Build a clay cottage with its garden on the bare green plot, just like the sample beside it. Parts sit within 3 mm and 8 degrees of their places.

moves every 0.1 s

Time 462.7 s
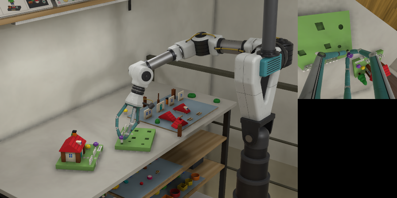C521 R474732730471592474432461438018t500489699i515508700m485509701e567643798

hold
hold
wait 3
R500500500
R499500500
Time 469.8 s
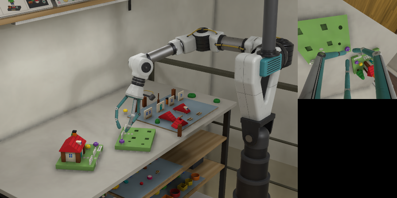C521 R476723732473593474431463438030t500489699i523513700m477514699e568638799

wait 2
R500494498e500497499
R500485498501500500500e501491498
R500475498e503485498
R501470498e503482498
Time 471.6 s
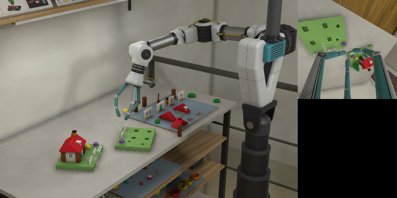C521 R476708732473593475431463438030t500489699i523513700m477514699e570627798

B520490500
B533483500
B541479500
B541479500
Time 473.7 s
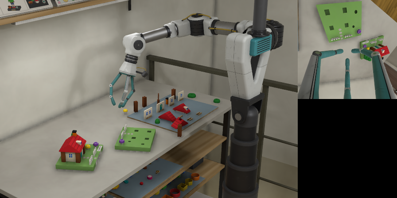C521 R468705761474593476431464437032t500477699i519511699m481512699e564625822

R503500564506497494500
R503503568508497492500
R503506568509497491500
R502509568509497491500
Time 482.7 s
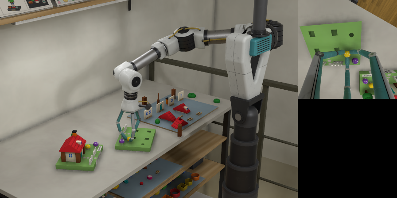C521 R481736733496600506433502426019t500484699i513507699m486508699e545634787

hold
Ri496497499m507496497
Ri495496499
Rt500503499i497497499m505497498
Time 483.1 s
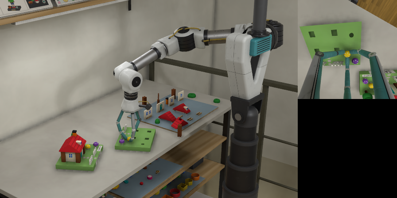C521 R481736733496600506433502426019t500484699i513507700m486508699e545634787

Rt500501500i499499500m501500500
Rt500499500i500501500m499501501
Rt500498500i501501500m498501501
Rt500498500i502501500m498501500
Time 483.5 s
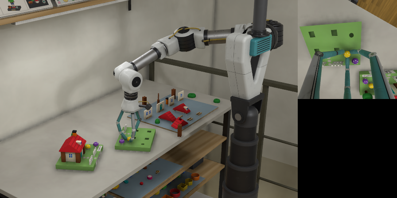C521 R481736733496600506433502426022t500482699i514508700m484509700e545634787

R500500500t500497500i503501500m498501500
Rm498501500
Ri503502500m498501500
hold
hold
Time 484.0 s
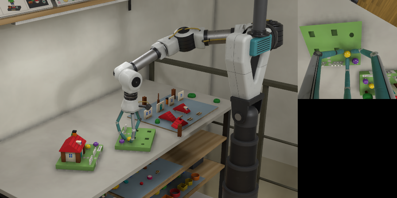C521 R481736733496600506433502426029t500479699i518510700m482511700e545634787

R501496499
R501487500
R503476506
R507469520e505476522
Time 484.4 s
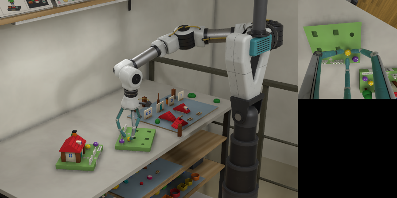C521 R481731735496600506433502426029t500479699i518511700m481511700e545632788

R512467537
R517471554
R520477565499500499500
R522483570
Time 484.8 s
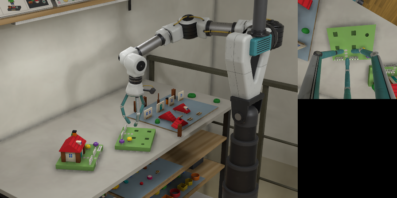C521 R486722753496600505433501426029t500479699i518511700m481511700e551623803

R523486572
R523490572499500498500
R523492572
R522494572499500498500
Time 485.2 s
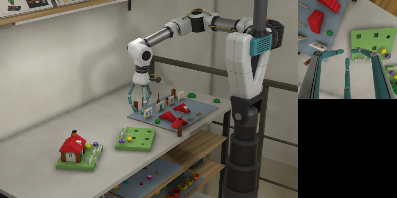C521 R494719778497600504433501426029t500479699i518511700m481511700e564620822

R522495572499500499500
R522496572499500499500
R522497572499500498500
R522498572499500498500
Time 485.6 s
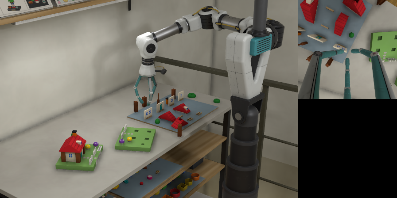C521 R501718803498600502433500426029t500479699i518511700m481511700e578619835

R522498572
R522499572499500499500
R522500572499500499500
R521501571
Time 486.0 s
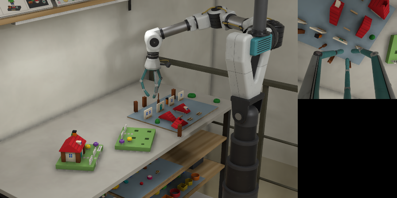C521 R508718828499600500433500426029t500479699i518511700m481511700e591620844

R520503568
R518505560
R516508550e515506507
R511510535
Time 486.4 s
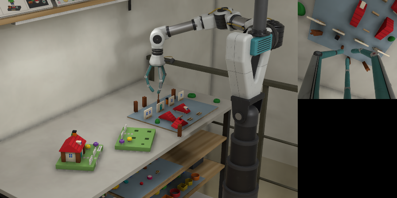C521 R514721848500600500433500426029t500479699i518511700m481511700e600623848

R507511522
R503507510500500500500
hold
hold
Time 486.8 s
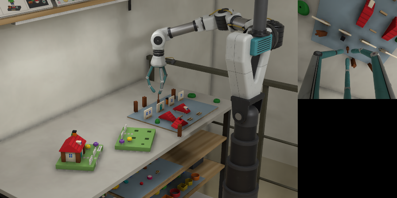C521 R516723852500600500433500426029t500479699i518511700m481511700e601624849

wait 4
R500498497
hold
hold
hold
R500504499i498499500m501499500
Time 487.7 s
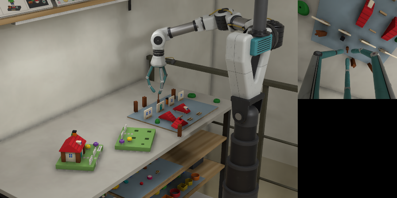C521 R516723852500600500433500426029t500479699i518511700m481511700e601624849

R500510499t500502500i495497499m504498499
R501518499t500507498i490494497m510494497
R501522499t500501500i498499499m502499499
R501524499i503502501m498501501
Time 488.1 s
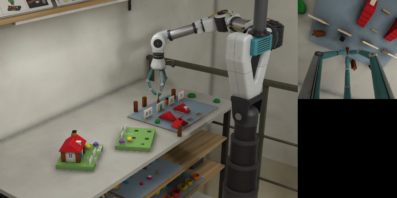C521 R516728852500600500433500426015t500484698i511506698m488507698e600627848

R500522498m495503502
R500518498
R501514498
hold
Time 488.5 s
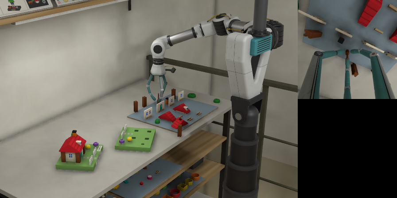C521 R516735852500600500433500426025t500481699i516509700m484510700e599631847

R500503499
hold
hold
hold
Rt500502500i497498500m503498500
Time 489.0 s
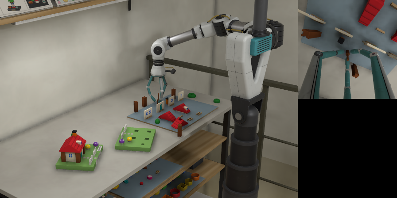C521 R516737852500600500433500426025t500481699i516509700m484510700e599631847

Rt500504500i495497500m504497500
Rm505497500
Rt500504500i495497500m505497500
Rt500504500i495497500m505498500
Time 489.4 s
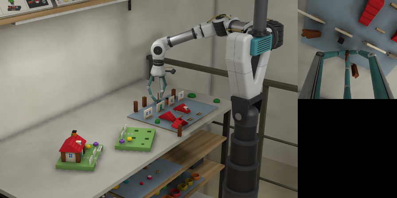C521 R516737852500600500433500426013t500486699i510506700m489506700e599631847

Rt500504501i495497500m505498500
Rt500501500i498499499m502499499
Rt500504498i492496497m507495497
R500497498t500505497i492495496
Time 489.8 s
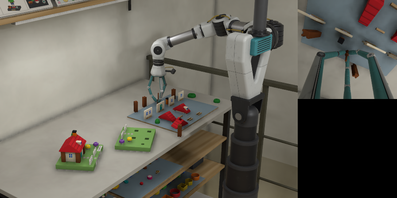C521 R516736852500600500433500426010t500487699i509505700m490505700e599631847

R500489497i493496497
R499478492
R496467479t500504499m508496497
R493461462
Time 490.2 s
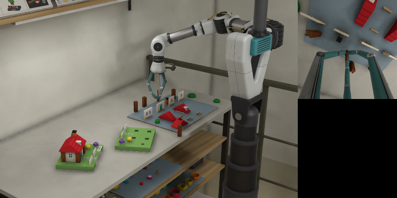C521 R515729848500600500433500426010t500487699i509505700m490505700e600628848

R491464444
R489470431
R488479424e479484490
R487484421
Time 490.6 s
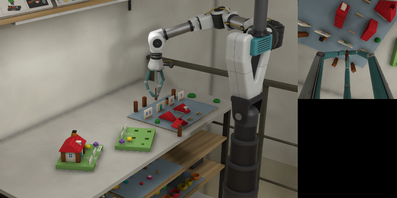C521 R512721829499600500433500426010t500487699i509505700m490505699e595621846

R487489421
R488492420
R487494420
R487495420
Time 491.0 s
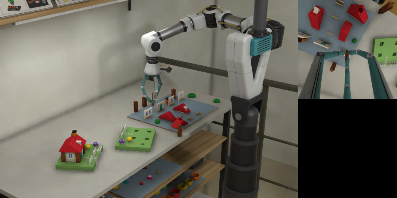C521 R507718799500600500433500426010t500487699i509505700m490505699e584618839

R487497420
R487498420
R487500420
R488501421
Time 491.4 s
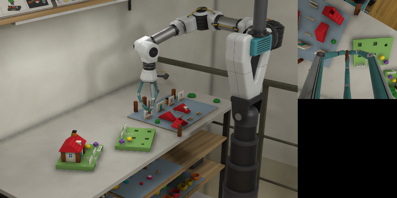C521 R502717772500600500433500426010t500487699i509505700m490505699e570619828

R489503427
R490504432e464486454
R490506435
R489510433e462445425
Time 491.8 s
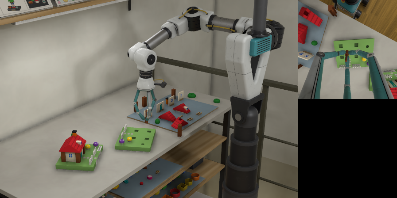C521 R499719749500600500433500426010t500487699i509505700m490505699e557615812

R489516433e465454418
R489521440e471471422
R492526453e481497445
R494525471e488513469
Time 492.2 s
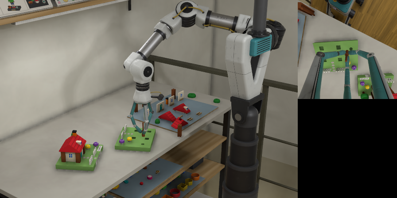C521 R496726731501600501433501426010t500487699i509505700m490505699e546604786

R497521485e493519487
R499513494
R501505498499499500500
hold
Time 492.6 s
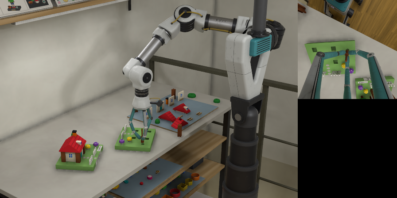C521 R495731727500600500434500425010t500487699i509505700m490505699e544609782

hold
hold
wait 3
R502500499
Ri494495497m507496497
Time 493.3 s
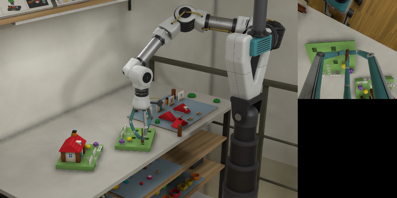C521 R495731727500600499434500425010t500487699i509505700m490505699e545609783

hold
hold
hold
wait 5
R500499500i494497498m506496498
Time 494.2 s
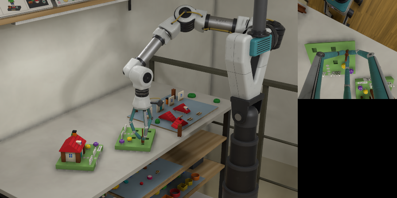C521 R495731727501600500434500425010t500487699i509504699m491505699e544609783

hold
hold
R501499500
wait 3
R501499499500498500500
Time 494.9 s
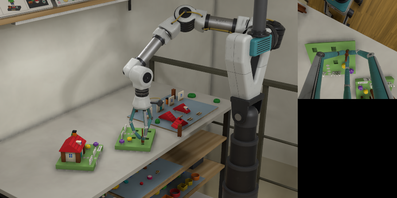C521 R495731727501600500434500425010t500487699i509505699m490505699e545609783

R501499499501492501500e500507504
R502499498502486501500e500512506
R502500498502482501500
R501500499502481501500
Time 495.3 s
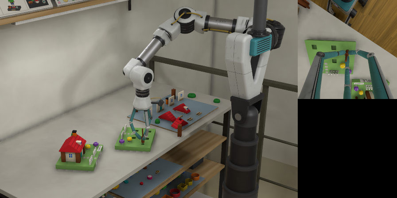C521 R495731727500600501444501417010t500487699i509505699m490505699e545611784

R501500499502481501500
R502499498502480502500
R502499498501480502500e503527517
R502499498501480502500e504534521
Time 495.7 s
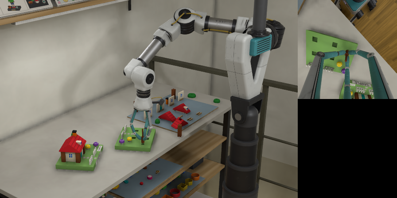C521 R496731727497600503465502406010t500487699i509505699m490505699e545613785

R502501500501481501500e505535521
R501499500502481502500e503519510
R503500498502481502500
R502500498502483502500
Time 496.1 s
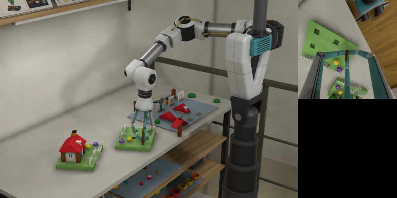C521 R496732727495600503487502401010t500487699i509505699m490505699e546622791

R501501499501489501500
R501502499
R501502499
R501503499
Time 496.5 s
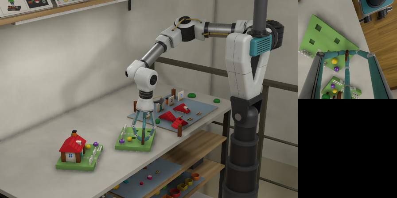C521 R496732727494600503496503400010t500487699i509505699m490505699e546623791

R500504499
R500506499e501510502
R500506499e501511502
R501507500e501512502
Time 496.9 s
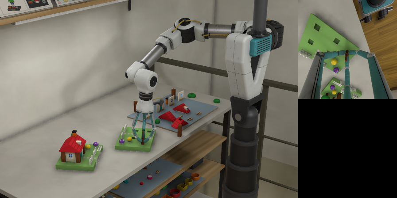C521 R496734727494600503496503400010t500487699i509505699m490505699e546625791

hold
Ri496498499m504497498
R501500499
R501500499
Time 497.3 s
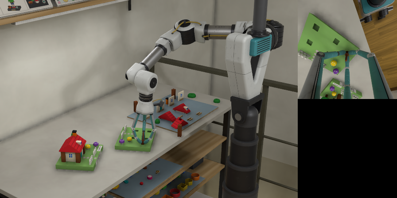C521 R496736727494600503496503400010t500487699i509505700m490505699e546626791

Ri496497498m505496498
hold
Rt500502499i498498499m503498499
Rt500501500i499500500m501500500
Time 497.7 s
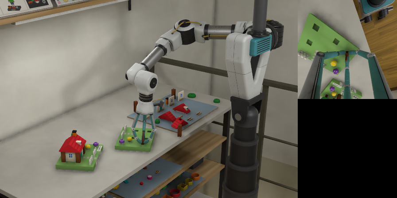C521 R496736727494600503496503400010t500487699i509505699m490505699e546626791

Rt500499500i501501500m499500500
Rt500499500i501501500m499501500
Rt500498500i502501500m498501500
Rt500497500i503501500m498501500
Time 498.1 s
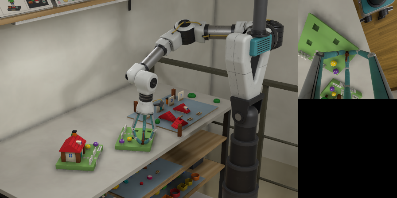C521 R496736727494600503496503400014t500485699i511506700m488506700e546626791

Rt500493500i508505500m494504500
Rt500488500i512507500m489507500
Rt500484500i515509500m486509500
Rt500485500i514508500m486508500
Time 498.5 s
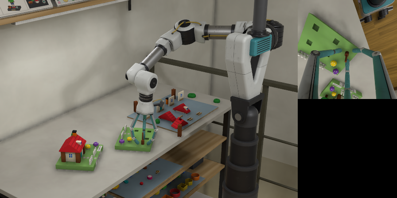C521 R496736727494600503496503400046t500469699i525515700m475514700e546627791

Rt500492500
Rt500497500m495503500
hold
hold
R501496500
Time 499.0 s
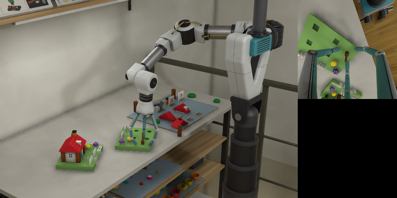C521 R496736727494600503496503400059t500464699i531518700m468518700e546626791

R502488504
R506479512
R512473528
R519473544
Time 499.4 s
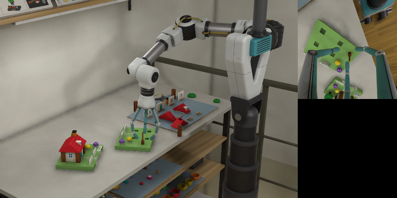C521 R497731730494600503496503400059t500464699i531518700m468518700e548622796

R526477558
R530482566
R532486570
R532490571500500499500
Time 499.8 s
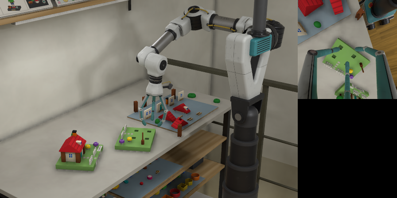C521 R508723755493600503496503400060t500464699i531518700m468518700e559615815

R532492571500500498500
R532495570
R531495570500500498500
R531497570e557494543
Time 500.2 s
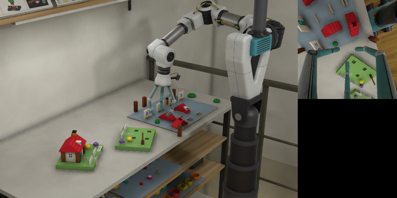C521 R518722779495600502497502400060t500464699i531518700m468518700e576612833

R531498571500500498500e557496538
R531498570e560496535
R531498570499500498500e561498531
R532499570
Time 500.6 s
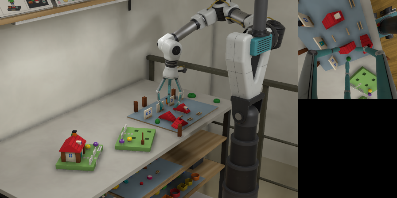C521 R529721804496600501497501400060t500464699i531518700m468518700e596611846

R531499571
R531499571
R531499570500500498500
R531499570e549503510
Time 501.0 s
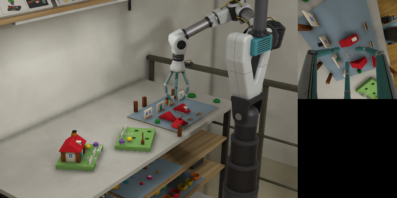C521 R540721828497600500497500400060t500464699i531518700m468518700e616612853

R531499570
R531499571
R531498570500500499500
R532499571
